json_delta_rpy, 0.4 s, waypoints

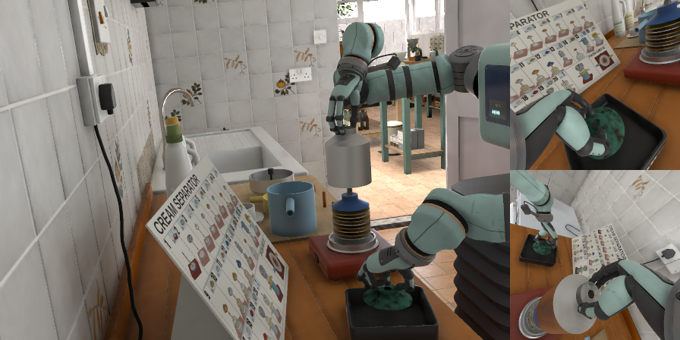R 439 -8 310, 0 0 -100, 80 60 0, 33, tips 13 16 104, 20 61 105, 6 61 105. L 460 263 65, -18 -33 -93, -91 42 3, 18, tips 14 -18 91, 14 -59 92, 5 -38 53. Base. Camera 747 1065 502, -9 -97 -23, -99 12 -10

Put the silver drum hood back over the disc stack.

{"right": {"position": {"x": 0.5, "y": 0.2, "z": -82.0}, "rotation": {"roll": -0.3, "pitch": -0.4, "yaw": 0.0}, "grip": 0.22, "thumb": {"thumb_x": 1.8, "thumb_y": 22.0, "thumb_z": -6.0}, "index": {"index_x": -1.2, "index_y": -11.4, "index_z": -2.8}, "middle": {"middle_x": -0.6, "middle_y": -11.5, "middle_z": -3.8}}, "left": {"position": {"x": -0.1, "y": 0.0, "z": 0.1}, "grip": 0.03, "thumb": {"thumb_x": 0.5, "thumb_y": -10.6, "thumb_z": -4.7}, "index": {"index_x": 2.0, "index_y": 10.6, "index_z": -4.7}, "middle": {"middle_x": 0.0, "middle_y": 0.0, "middle_z": -0.1}}}
